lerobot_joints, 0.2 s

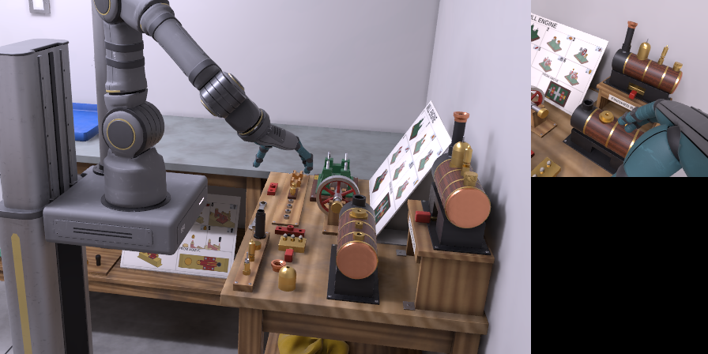R joints 9 -8 -26 131 52 55 -60, 380 -50 250, -5 50 -87, 100 9 0, 81, tips 13 -10 103, 20 89 104, 5 90 105. Torso joints 583. Base. Camera 505 -1173 636, -13 93 -34, 99 15 4
{"j1.pos": 8.5, "j2.pos": -8.5, "j3.pos": -26.1, "j4.pos": 130.8, "j5.pos": 52.1, "j6.pos": 54.7, "j7.pos": -60.3, "grip.pos": 100, "thumb_x.pos": 12.7, "thumb_y.pos": -10.4, "thumb_z.pos": 103.3, "index_x.pos": 20.0, "index_y.pos": 88.9, "index_z.pos": 104.3, "middle_x.pos": 5.3, "middle_y.pos": 89.6, "middle_z.pos": 105.3, "t1.pos": 583.4, "forward.pos": 0.0, "left.pos": 0.0, "turn_left.pos": 0.0}

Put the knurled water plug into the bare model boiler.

{"j1.pos": 7.0, "j2.pos": -6.7, "j3.pos": -25.7, "j4.pos": 133.1, "j5.pos": 53.0, "j6.pos": 54.0, "j7.pos": -70.2, "grip.pos": 92, "thumb_x.pos": 12.6, "thumb_y.pos": -3.4, "thumb_z.pos": 104.3, "index_x.pos": 20.0, "index_y.pos": 78.9, "index_z.pos": 105.3, "middle_x.pos": 5.3, "middle_y.pos": 81.6, "middle_z.pos": 105.3, "t1.pos": 583.4, "forward.pos": 0.2, "left.pos": -0.1, "turn_left.pos": 0.0}
